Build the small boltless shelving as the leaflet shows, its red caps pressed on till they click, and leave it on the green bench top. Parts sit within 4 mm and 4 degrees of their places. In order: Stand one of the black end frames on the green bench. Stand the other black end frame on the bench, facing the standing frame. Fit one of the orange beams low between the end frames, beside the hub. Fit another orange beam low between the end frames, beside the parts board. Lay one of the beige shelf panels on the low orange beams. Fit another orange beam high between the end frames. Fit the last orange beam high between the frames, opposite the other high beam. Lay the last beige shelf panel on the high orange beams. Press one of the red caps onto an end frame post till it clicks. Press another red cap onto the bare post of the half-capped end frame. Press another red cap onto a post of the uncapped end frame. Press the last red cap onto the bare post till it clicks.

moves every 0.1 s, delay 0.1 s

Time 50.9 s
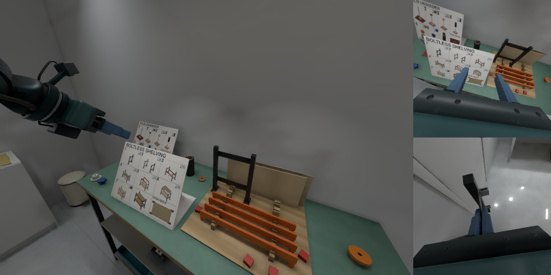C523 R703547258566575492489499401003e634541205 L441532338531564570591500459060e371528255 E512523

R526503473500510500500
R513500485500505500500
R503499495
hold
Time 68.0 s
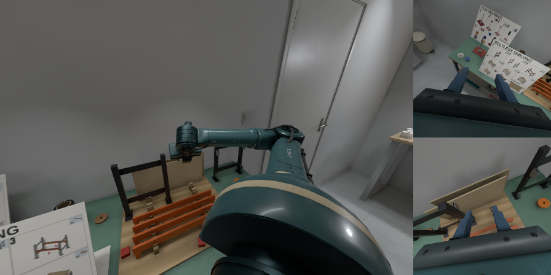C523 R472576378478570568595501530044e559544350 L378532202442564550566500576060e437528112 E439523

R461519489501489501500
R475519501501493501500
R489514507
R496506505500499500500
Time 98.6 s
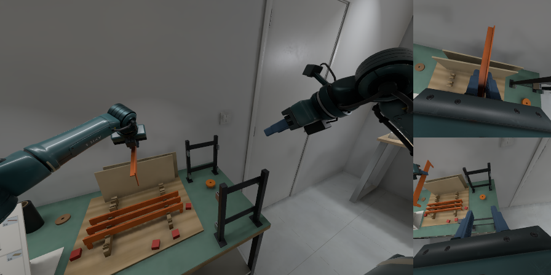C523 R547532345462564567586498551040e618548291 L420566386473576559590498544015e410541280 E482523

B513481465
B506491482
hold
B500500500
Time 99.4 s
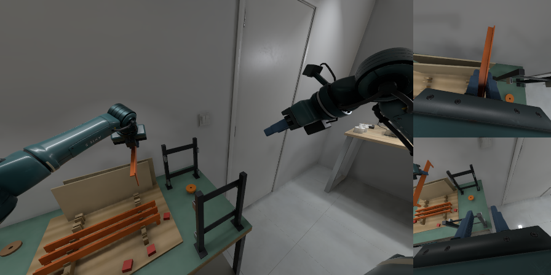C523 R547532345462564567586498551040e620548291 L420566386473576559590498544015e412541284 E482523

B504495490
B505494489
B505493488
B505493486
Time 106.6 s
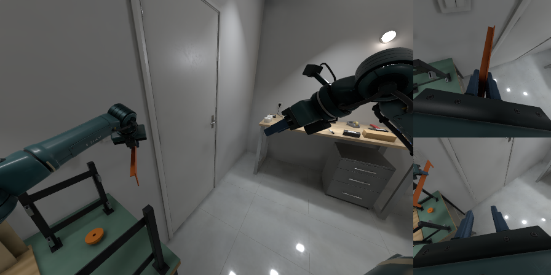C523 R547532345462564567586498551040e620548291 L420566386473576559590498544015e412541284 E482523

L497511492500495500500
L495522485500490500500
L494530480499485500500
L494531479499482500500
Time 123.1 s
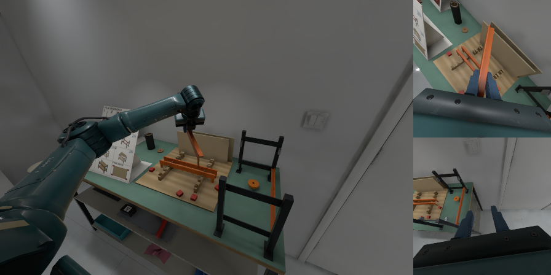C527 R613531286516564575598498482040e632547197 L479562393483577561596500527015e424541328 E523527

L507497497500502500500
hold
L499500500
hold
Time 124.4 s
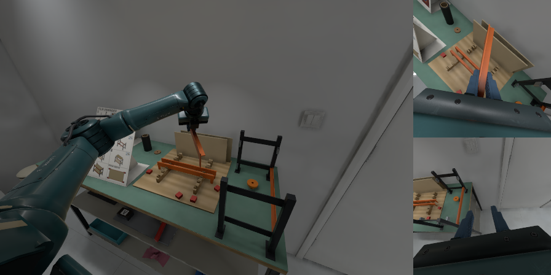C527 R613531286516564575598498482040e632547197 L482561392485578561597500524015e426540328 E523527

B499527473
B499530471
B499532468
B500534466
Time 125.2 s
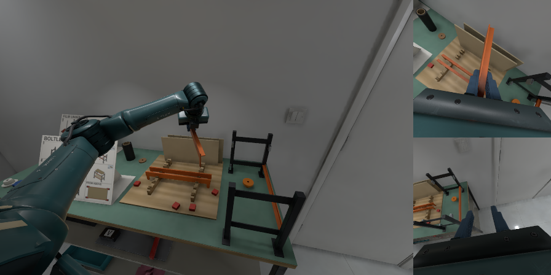C527 R613531286516564575598498482040e632547197 L482561392485578561597500524015e426540328 E523527

B499540460
B500540460
B500540460
B500540461
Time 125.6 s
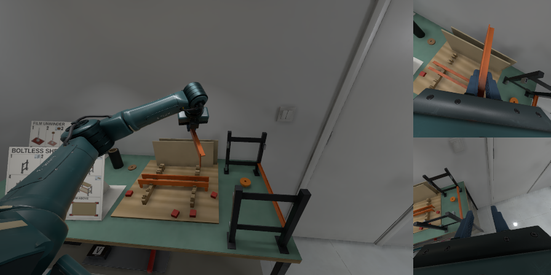C527 R613531286516564575598498482040e633547197 L482561392485578561597500524015e426540328 E523527

B499539462
B499537463
B499536464
B500534466
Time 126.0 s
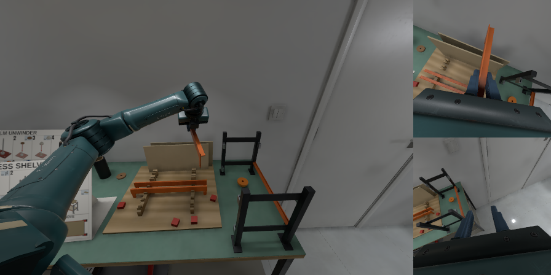C527 R613531286516564575598498482040e633547197 L482561392485578561597500524015e426540328 E523527

B500532468
B499529470
B499527473
B499524476
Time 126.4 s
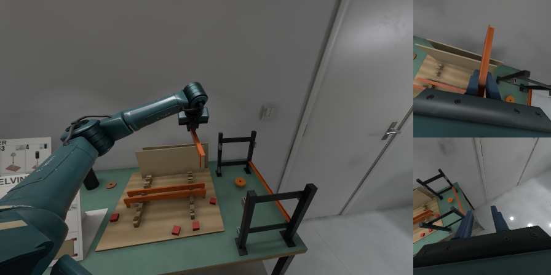C527 R613531286516564575598498482040e633547197 L482561392485578561597500524015e426540328 E523527

B499521480
B499518483
B500514486
B500510489
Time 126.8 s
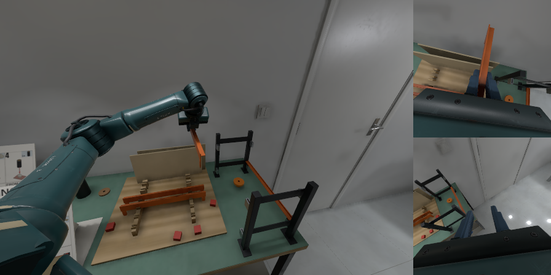C527 R613531286516564575598498482040e633547197 L482561392485578561597500524015e426540328 E523527

B500507493
hold
hold
hold
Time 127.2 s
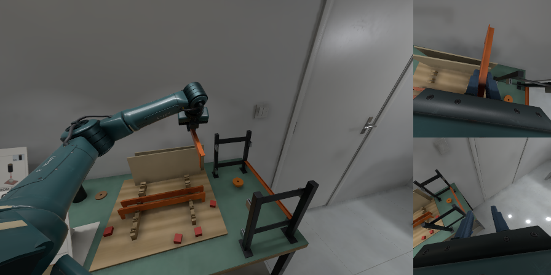C527 R613531286516564575598498482040e633547197 L482561392485578561597500524015e426540328 E523527

hold
hold
hold
L507509491
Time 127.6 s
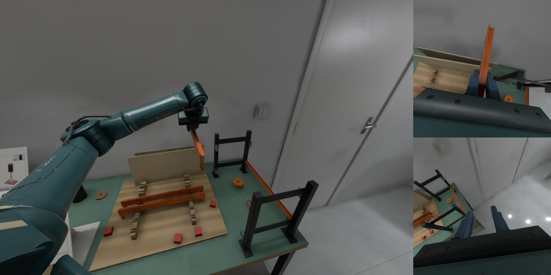C527 R613531286516564575598498482040e632547197 L482561392485578561597500524015e426540328 E523527

L514519481
L520530474
L523536472
L526540472500500500500
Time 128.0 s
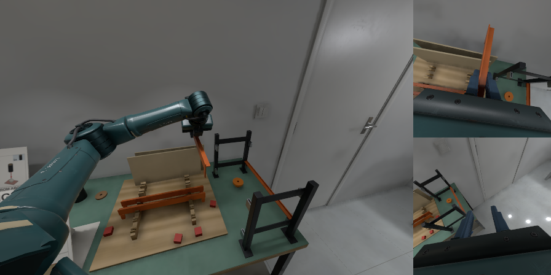C527 R613531286516564575598498482040e632547197 L487568385485578561597500524015e427543329 E523527

L527542473
L526544478500501499500
L525546483
L525547492
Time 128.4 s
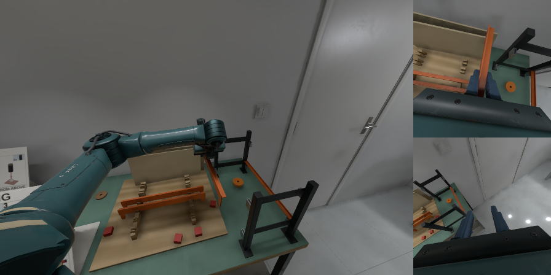C527 R613531286516564575598498482040e632547197 L498586375485577562597500524015e433552330 E523527

L524549500
L522548507
L519545509500501500500
L514535508e516512498
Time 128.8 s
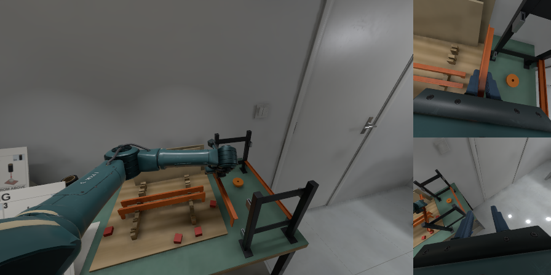C527 R613531286516564575598498481040e632547197 L508606374485577562597500524015e442561330 E523527

L508524505
L503512502
hold
hold
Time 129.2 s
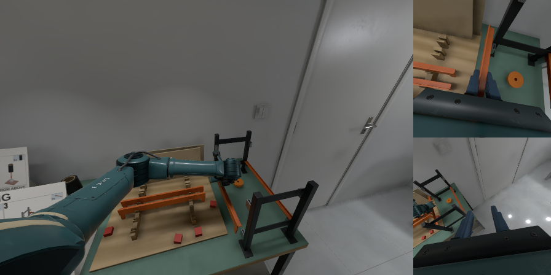C527 R613531286516564575598498482040e632547197 L512618376485577562597500523015e447566329 E523527

hold
L504499501
L509499501
L513500502
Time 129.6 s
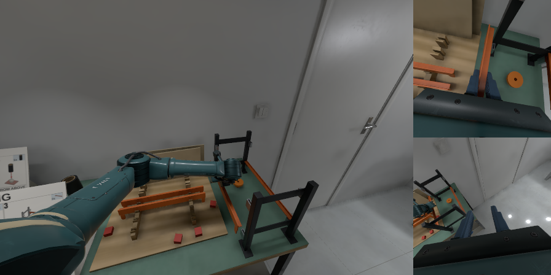C527 R613531286516564575598498482040e632547197 L513618377485577562597500523015e448566329 E523527

L514500503
L514500503
L512500502
L508500501
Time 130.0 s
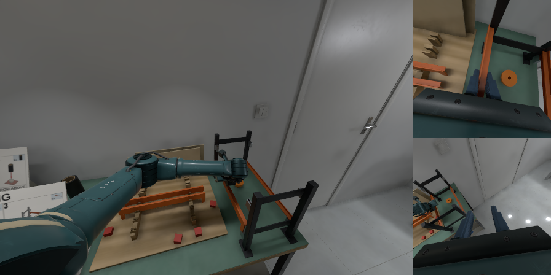C527 R613531286516564575598498481040e632547197 L519618378485577562597500523015e453566329 E523527

hold
hold
hold
L500501500
L500503500
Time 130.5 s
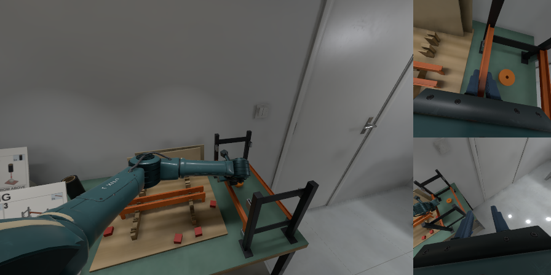C527 R613531286516564575598498482040e632547197 L520618378485577562597500523015e455566329 E523527

L500505500
L499505500500500499500
L499505500
L500504500500500500500
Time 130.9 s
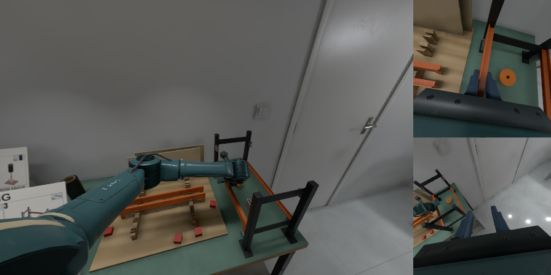C527 R613531286516564575598498482040e632547197 L520620378486577562597499523015e455567329 E523527

L500503500
hold
hold
L500504500
L500507500
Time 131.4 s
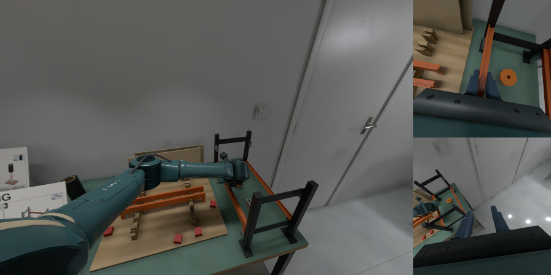C527 R613531286516564575598498482040e632547197 L520621379486577562597499523015e455568329 E523527

L500508500
L500506500
L500506500
L500507500
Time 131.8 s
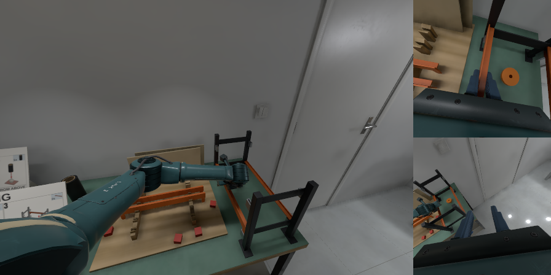C527 R613531286516564575598498482040e632547197 L520624378485577562597499524015e456569328 E523527

L500507500
L500506500
hold
L500503500
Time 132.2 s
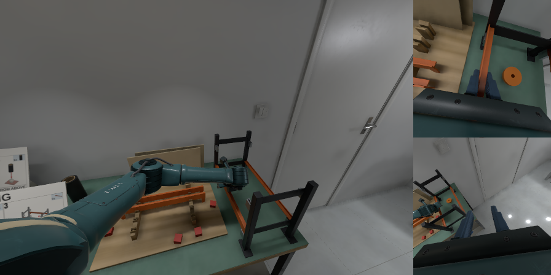C527 R613531286516564575598498482040e632547197 L520627378485577562597499524015e456570328 E523527

hold
hold
L500500500
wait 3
L500500500500500500517
hold
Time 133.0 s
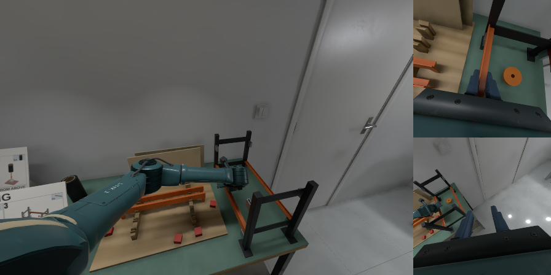C527 R613531286516564575598498482040e632547197 L520627378485577562597499524015e456570328 E523527

hold
hold
L500495500
L500481500
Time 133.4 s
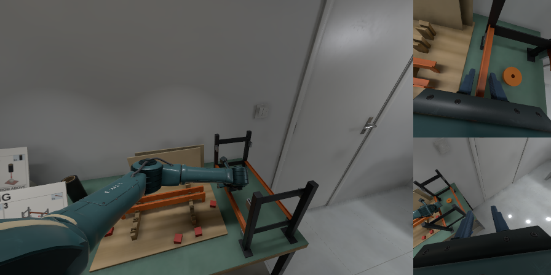C527 R613531286516564575598498482040e632547197 L520627378485577562597499524032e456570328 E523527

L498466500501502500481
L493455502501507500500
L486453503500513500500
L480457504500517501500
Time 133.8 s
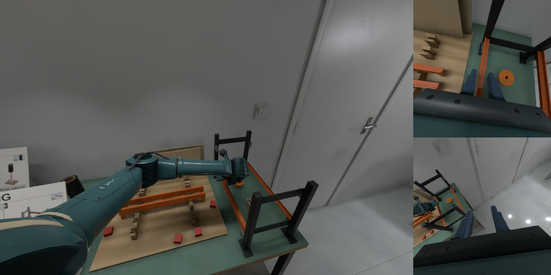C527 R613531286516564575598498482040e632547197 L519615378488576564598499519020e452565330 E523527

L475466504500518501500
L473474505500519500500
L471480505499519500500
L471484504499519500500
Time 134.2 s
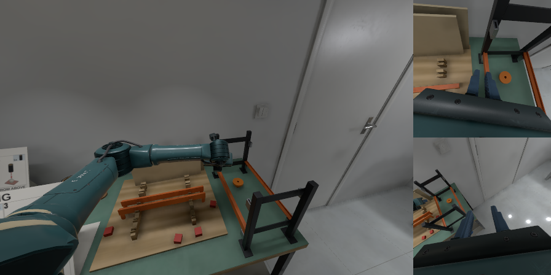C527 R613531286515564575598498482040e632547197 L509599380505576565600499493013e433557329 E523527

L471487504500519500500
L471490504500519501500
L471492504500519501500
L472492504499520500500
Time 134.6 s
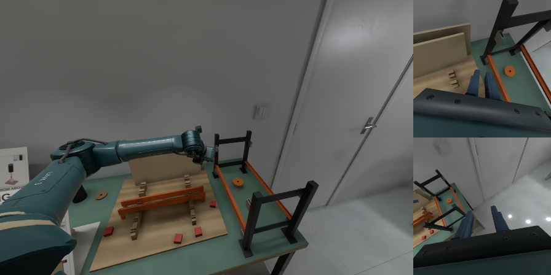C527 R613531286516564575598498482040e632547197 L497593381522576561594500466013e414553323 E523527

L472493504499520500500
L471493505499519500500
L471494506500519501500
L471494507500520501500
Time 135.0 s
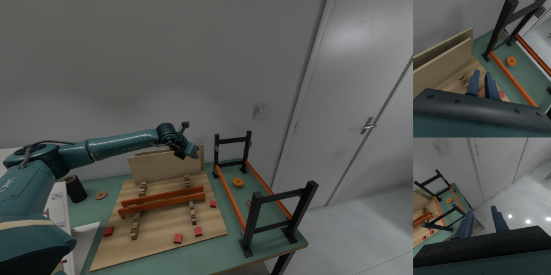C527 R613531286516564575598498482040e632547197 L485590383538577552581499441013e401550314 E523527

L470495508500520500500
L469495510499520500500
L469495513500520500500
L468496516500520501500
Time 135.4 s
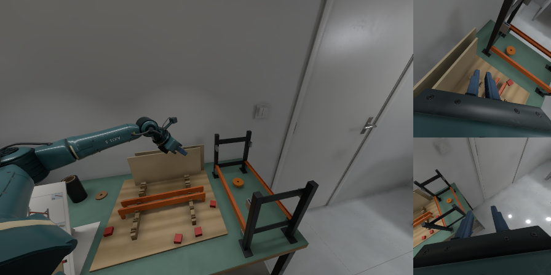C527 R613531286516564575598498482040e632547197 L472587386551577539561500421013e395549309 E523527

L467498519500519501500
L466500523500518500500e515499515
L472504523500516500500
L486508518500511500500
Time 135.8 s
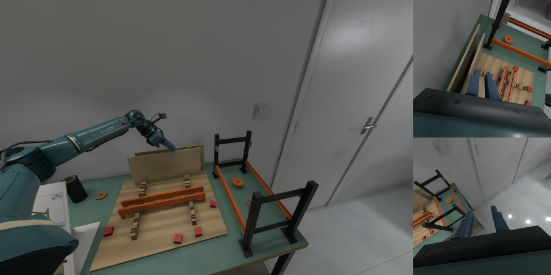C527 R613531286516564575598498482040e632547197 L458586394560577524538500407013e398550312 E523527

L499511510500505500500
L502508504
hold
hold
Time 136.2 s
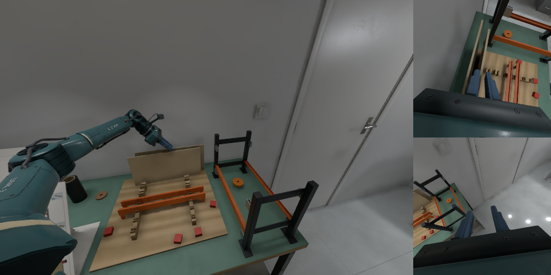C527 R613531286516564575598498482040e632547197 L455589399562576518528500404013e403551316 E523527

hold
L504506502500500501500
L509512503
L513517503500501501500
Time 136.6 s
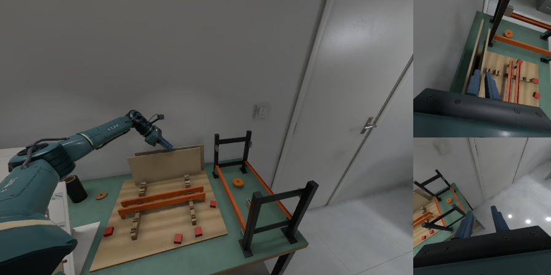C527 R613531286516564575598498482040e632547197 L455590400562577518529500404013e404551317 E523527

L514517504
L514517504
L512516503
L509512502
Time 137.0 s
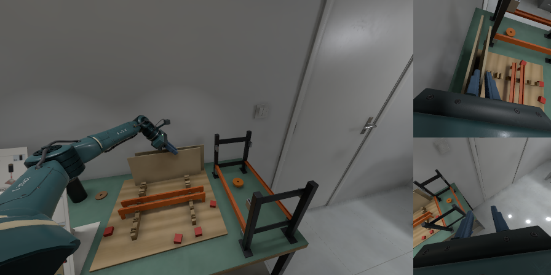C527 R613531286516564575598498482040e632547197 L461597401561577518528500404013e408554319 E523527

L506508502
L504504501
hold
L500500500
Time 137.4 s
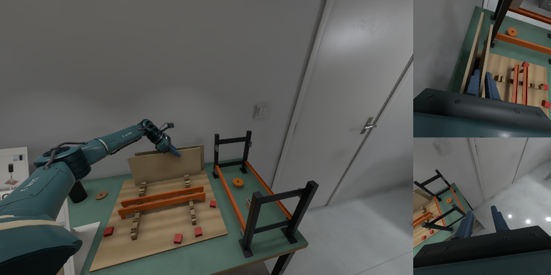C527 R613531286516564575598498482040e632547197 L464601402561577518528500404013e410555320 E523527

L499500500500500500487
hold
hold
hold
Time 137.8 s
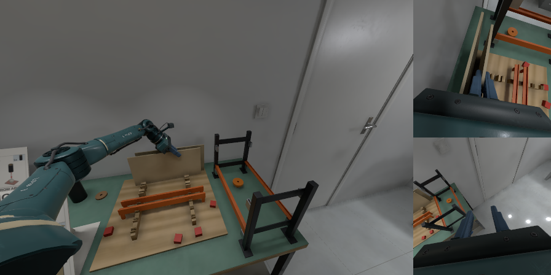C527 R613531286516564575598498482040e632547197 L464601402561577518528500404006e410555320 E523527

hold
hold
L500485500
L500470499500499501500
L503454497
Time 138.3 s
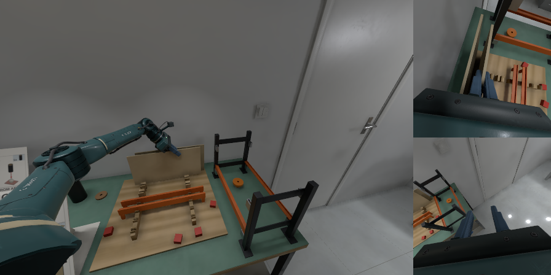C527 R613531286516564575598498482040e632547197 L464598402561577518528500404006e410555320 E523527

L508448492
L513446488
L517450483
L523455478500498498500
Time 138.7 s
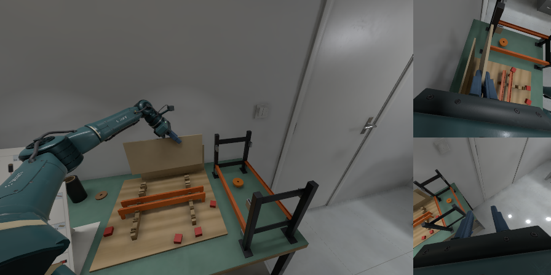C527 R613531286516564575598498482040e632547197 L467577398560578518529500404006e408548319 E523527

L527459474498496497500
L530463471496492495500
L532467470494488493500
L533473469493486491500e492492494
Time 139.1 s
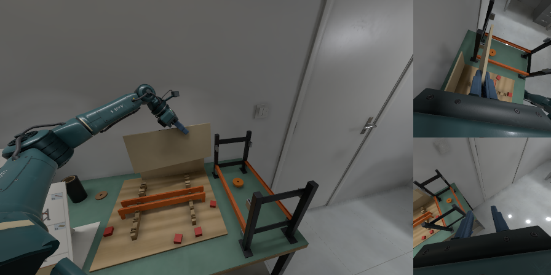C527 R613531286516564575598498482040e632547197 L479561387563575521537495407006e405543317 E523527

L533476469493486491500e494492495
L533480469493486491500e497492497
L533481469492485491500
L534481467492485491500
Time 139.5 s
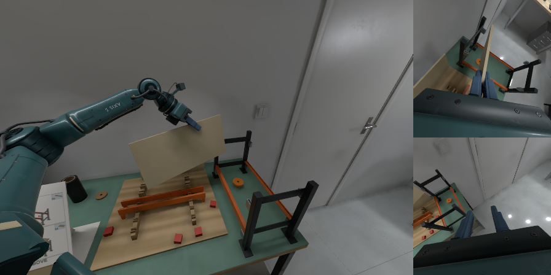C527 R613531286516564575598498482040e632546197 L493551374568568528554479419006e402540315 E523527

L535481466493487492500
L531483470494490494500
L524486476496493495500
L513492487497496497500
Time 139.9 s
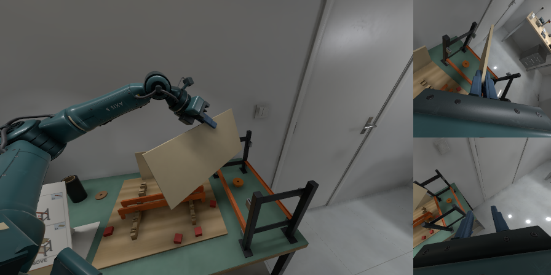C527 R613531286516564575598498481040e632547197 L507544362569564534565466432006e404537317 E523527

L504497495
hold
hold
B499500501
B495497510
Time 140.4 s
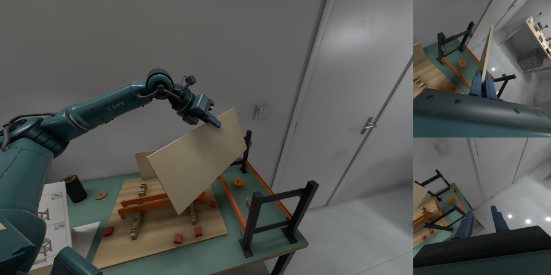C527 R613531286516564575598498482040e632547197 L509543359570563534565464433006e405536317 E523527

B488492526
B480486544
B473481558
B470478565
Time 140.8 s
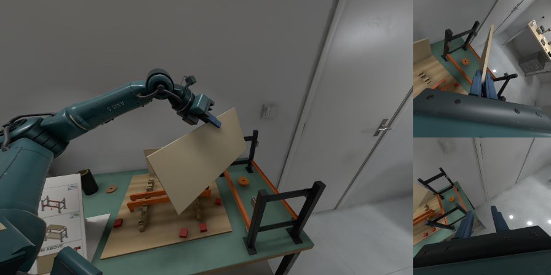C527 R613531286516564575598498482040e632547197 L509543359570563534565464434006e405536317 E523527

B470478565
B474481559
B479486547
B487491529
